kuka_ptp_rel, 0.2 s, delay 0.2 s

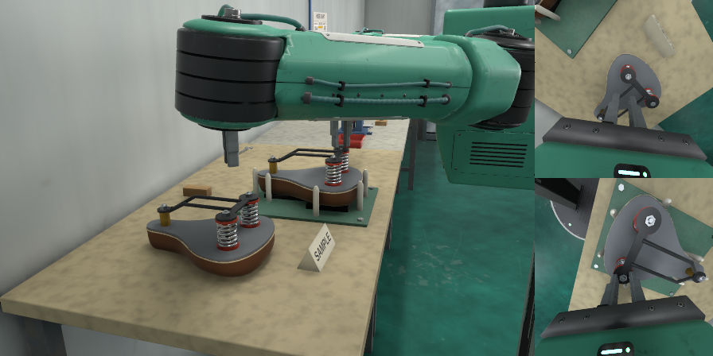R joints 93 39 -89 136 -87 91 -30, 375 -117 146, 0 0 -100, 80 60 0, 20. L joints 99 53 -91 118 -83 93 -76, 501 228 187, 0 0 -100, -63 78 0, 17. Torso joints 596. Base. Camera 118 969 414, 37 -88 -31, -93 -38 -3

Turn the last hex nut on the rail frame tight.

R: PTP_REL {A1 -0.32, A2 -0.12, A3 0.43, A4 0.01, A5 -0.01, A6 0.39, A7 -23.37}
